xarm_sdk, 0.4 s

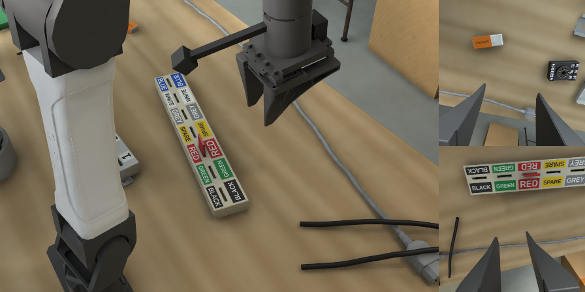R 344 -242 113, 10 4 -99, 10 99 5, 41. L 396 295 111, 1 -2 -100, -2 100 -2, 75. Camera 25 -660 565, 37 61 -70, 84 -55 -4
right.set_servo_cartesian([343.6, -242.3, 113.1, 177.4, 5.8, 174.1])
right.set_gripper_position(465)
left.set_servo_cartesian([396.3, 294.6, 111.2, -178.6, 0.5, -178.9])
left.set_gripper_position(850)

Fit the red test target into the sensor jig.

right.set_servo_cartesian([285.8, -191.0, 92.4, 177.4, 11.8, 168.4])
